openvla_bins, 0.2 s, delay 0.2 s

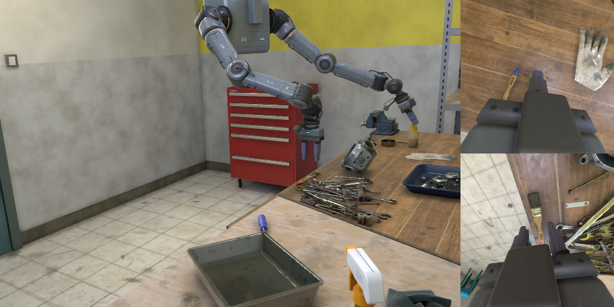R 331 15 1742, 5 97 24, 80 11 -60, 43. L 931 -158 2144, 51 86 4, -46 31 -83, 0. Base. Camera 1317, -4 -97 -24

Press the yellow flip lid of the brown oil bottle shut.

128 128 128 128 128 128 115 128 130 128 128 128 128 0 128 128 128
